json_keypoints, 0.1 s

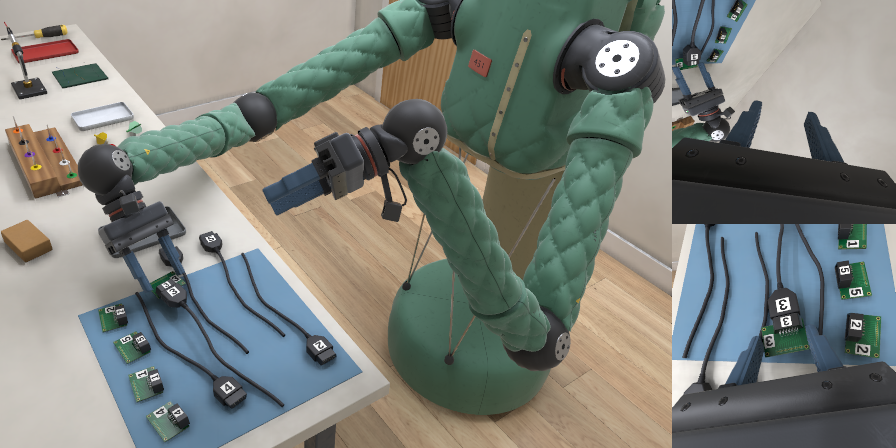R 961 -17 37, -9 65 -75, 99 13 0, 54. L 861 208 295, 89 -28 -35, 44 46 77, 54. Camera 1215 771 769, -50 -61 -61, -79 61 4
{"right": {"points": [972.0, -95.2, 127.4, 924.7, -21.8, 37.2, 997.9, -12.2, 36.9]}, "left": {"points": [754.2, 242.4, 337.0, 878.0, 225.3, 324.0, 844.9, 191.5, 266.7]}}

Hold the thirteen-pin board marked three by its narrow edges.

{"right": {"points": [971.9, -95.2, 127.7, 929.6, -21.1, 37.5, 992.9, -12.8, 37.2]}, "left": {"points": [754.3, 243.7, 337.2, 878.1, 226.6, 324.1, 845.0, 192.8, 266.8]}}
